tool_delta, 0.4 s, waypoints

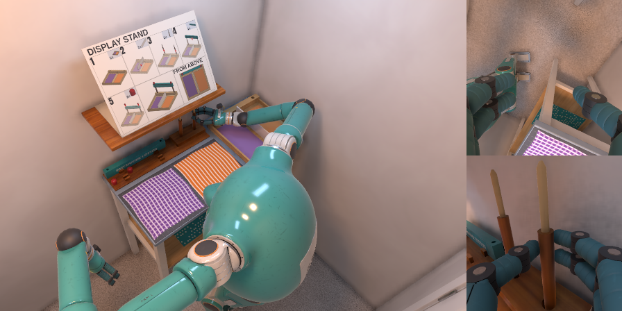R -84 1154 1170, -100 6 8, 8 1 100, 11, tips 0 -12 145, 12 16 146, -12 16 146. L -324 1123 398, 15 99 -1, -89 14 43, 60, tips 0 39 146, 12 -38 146, -12 -38 146. Base. Camera 1270, 7 77 63, 100 -8 0

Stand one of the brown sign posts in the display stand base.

R523500499500500500489t500519490i500485494m500486494 L500500500500500500501t500500500i500500500m500500500 B500500500
